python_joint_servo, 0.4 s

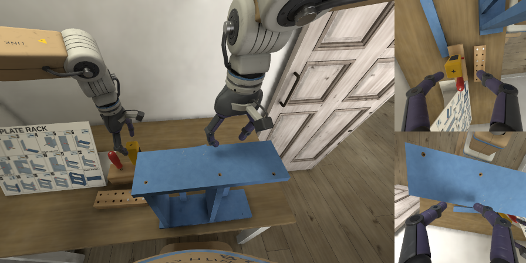R joints 132 7 -108 104 -67 37 84, 335 -88 405, 0 0 -100, -25 97 0, 52, tips 0 -35 146, 0 34 147. L joints 109 20 -120 84 -68 20 152, 445 225 265, -2 0 -100, -100 2 2, 64, tips 0 41 146, 0 -40 146. Torso joints 639. Base. Camera 96 -2 706, 66 -2 -75, -4 -100 0
right.servo_j([2.304, 0.114, -1.879, 1.808, -1.174, 0.649, 1.463])
right.gripper.move(0.052)
right.move_thumb(0.000, -0.035, 0.146)
right.move_index(0.000, 0.034, 0.147)
left.servo_j([1.898, 0.344, -2.100, 1.466, -1.188, 0.357, 2.659])
left.gripper.move(0.064)
left.move_thumb(0.000, 0.041, 0.146)
left.move_index(0.000, -0.040, 0.146)
torso.move(0.639)
base.move(0.000, 0.000, 0.000)

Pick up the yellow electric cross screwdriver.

right.servo_j([2.304, 0.114, -1.879, 1.809, -1.174, 0.649, 1.464])
right.move_index(0.000, 0.034, 0.146)
left.servo_j([1.850, 0.357, -2.107, 1.404, -1.177, 0.323, 2.717])
